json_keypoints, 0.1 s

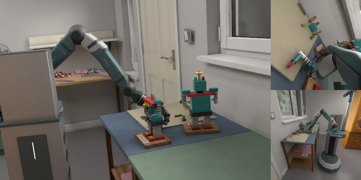R -47 -601 40, -28 -16 -95, 16 -98 12, 38, tips 15 20 125, 23 73 126, 7 74 126. Base. Camera -1517 -395 557, 97 -6 -22, -8 -99 -8
{"arm": {"points": [-13.7, -582.5, 153.9, -51.8, -572.9, 36.9, -42.6, -629.8, 43.6], "thumb": [14.7, 20.2, 124.7], "index": [23.4, 72.7, 125.9], "middle": [6.6, 73.5, 125.6]}, "base": [0.0, 0.0, 0.000]}

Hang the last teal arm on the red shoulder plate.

{"arm": {"points": [-13.7, -582.5, 145.8, -51.7, -573.1, 28.7, -42.6, -629.9, 35.5], "thumb": [14.7, 20.0, 124.7]}}
